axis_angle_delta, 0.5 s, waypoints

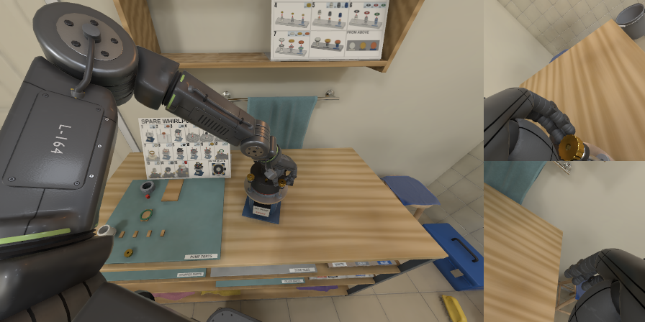R 419 -385 383, 0 0 -100, 100 0 0, 81, tips 13 -10 103, 18 89 104, 3 90 105, -11 90 102, -24 88 86. L 491 7 226, 0 0 -100, -60 80 0, 25, tips 13 -20 105, 20 -58 105, 5 -58 105, -8 -34 55, -18 -33 49. Base. Head 18 42. Camera 133 24 617, 71 23 -67, 31 -95 0

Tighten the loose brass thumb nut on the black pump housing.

right position: 0.0 -0.1 0.0; rotation: 0.98 -0.20 -0.06 0.1
left position: 0.0 -0.1 0.1; rotation: 0.86 -0.42 -0.31 0.2; gripper: 1.6; thumb: 0.0 -0.5 0.0; index: 0.0 0.5 0.0; middle: 0.0 0.5 0.0; ring: 0.0 0.0 -0.1; little: 0.0 0.0 -0.1
base: 0.0 0.0 0.0
